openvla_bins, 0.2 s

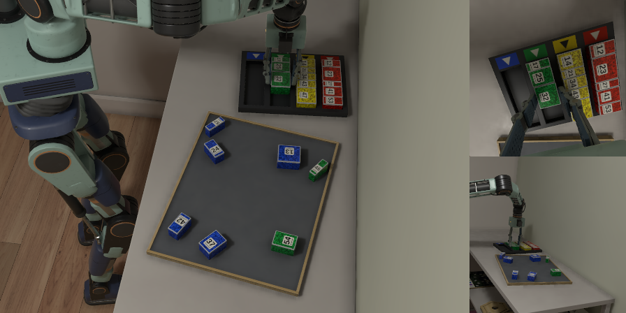R 121 -210 1741, -2 61 79, 100 5 -2, 53. Base. Camera 1288, 2 -62 -79

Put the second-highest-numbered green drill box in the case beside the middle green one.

130 124 113 128 125 124 99 128 128 128
